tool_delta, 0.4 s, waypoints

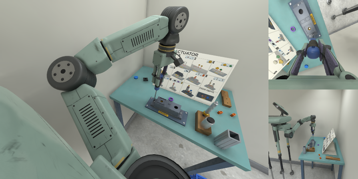R 128 279 374, 0 100 0, -85 0 -53, 31. Base. Camera 486, 0 68 73, 100 0 0

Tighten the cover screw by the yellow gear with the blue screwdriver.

R501500500500501400469 B500500500
